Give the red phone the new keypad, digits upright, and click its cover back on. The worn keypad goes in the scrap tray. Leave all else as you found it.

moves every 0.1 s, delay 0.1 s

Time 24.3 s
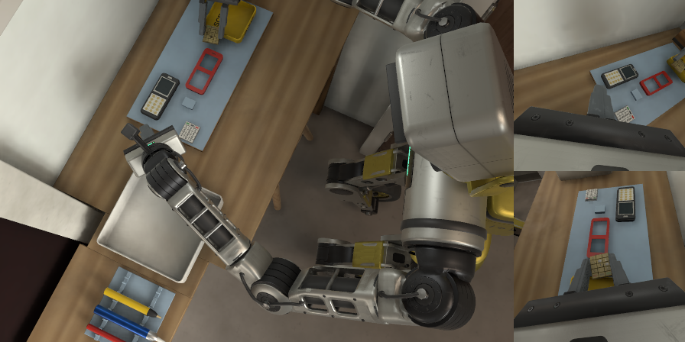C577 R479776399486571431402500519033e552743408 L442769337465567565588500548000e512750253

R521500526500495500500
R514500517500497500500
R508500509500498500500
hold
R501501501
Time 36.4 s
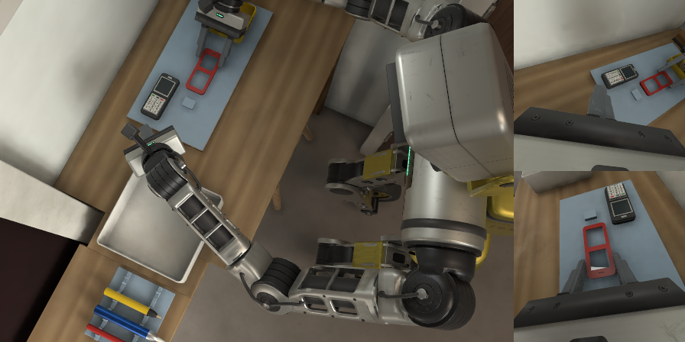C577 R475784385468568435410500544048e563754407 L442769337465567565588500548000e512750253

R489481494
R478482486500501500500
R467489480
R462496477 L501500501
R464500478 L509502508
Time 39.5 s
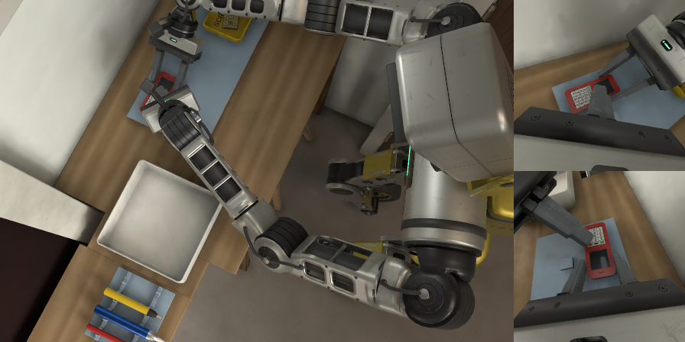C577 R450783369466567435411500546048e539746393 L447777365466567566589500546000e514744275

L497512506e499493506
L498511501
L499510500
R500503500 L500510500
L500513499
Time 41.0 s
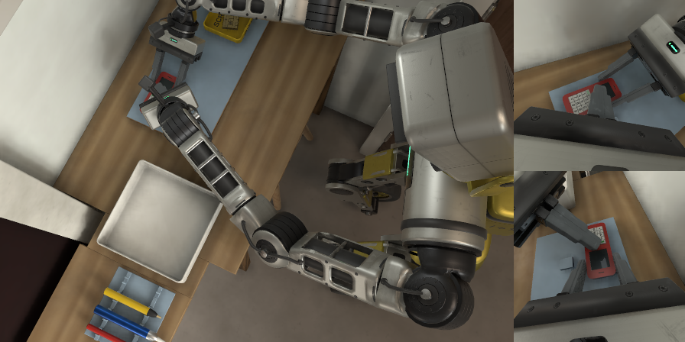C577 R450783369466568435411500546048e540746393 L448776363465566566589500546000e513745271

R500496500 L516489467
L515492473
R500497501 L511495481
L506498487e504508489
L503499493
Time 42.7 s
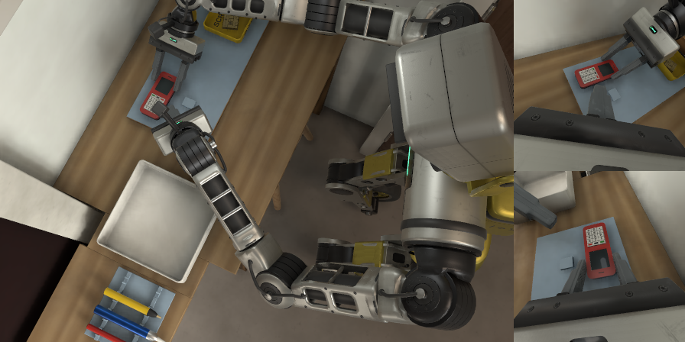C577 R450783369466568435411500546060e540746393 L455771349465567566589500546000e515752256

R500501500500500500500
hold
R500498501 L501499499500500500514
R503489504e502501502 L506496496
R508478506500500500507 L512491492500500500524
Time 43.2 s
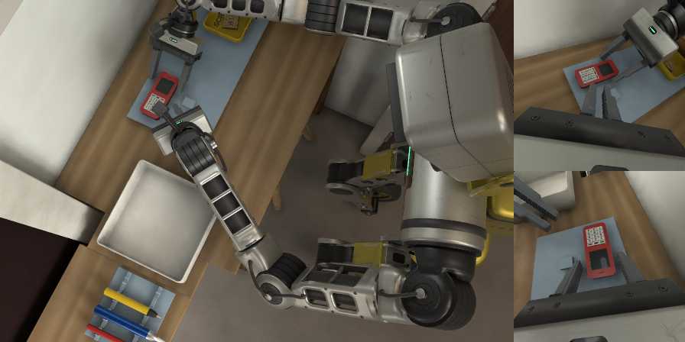C577 R450781370466568435411500546064e540746393 L456771349465567566589500546014e515753255

R519470502 L519486489
R528467496500500500506 L522485487500500500516
R531471490 L521486488
R529477488499499500503 L519488490500500500508
R522485490 L514491492
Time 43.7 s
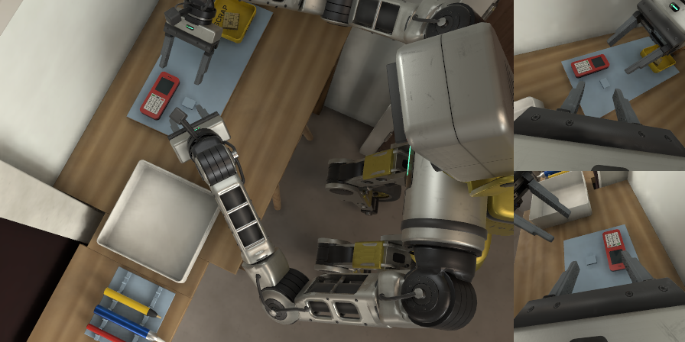C577 R463766368465568435411499547080e551750401 L467763342465566566589500547060e517756248

R515490493 L509493494
R508495496500500499500 L504497497
hold
hold
hold
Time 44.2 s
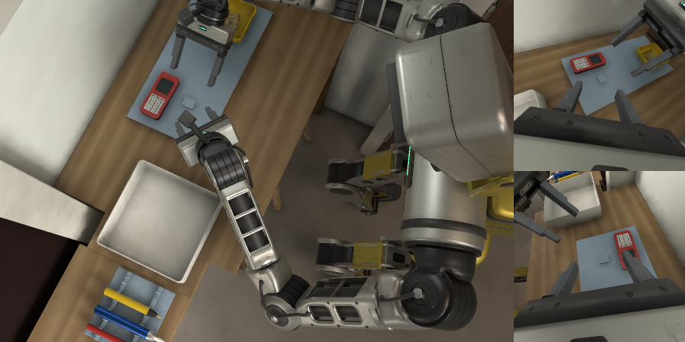C577 R468763366466568435411500546080e554751403 L469762341465566566589500547060e517756246

hold
hold
hold
hold
hold
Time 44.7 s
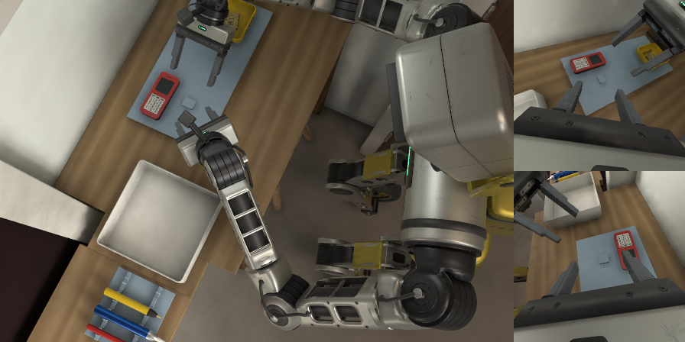C577 R468763366466568435411500546080e554751403 L469762341465566566589500546060e517756246

hold
hold
hold
hold
hold
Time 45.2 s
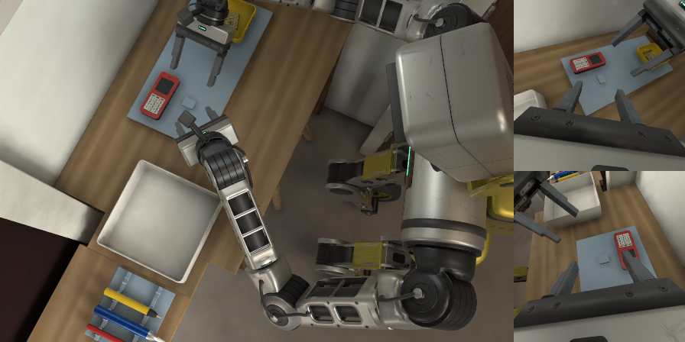C577 R468763366466568435411500546080e554751403 L469762341465566566589500546060e517756246

done
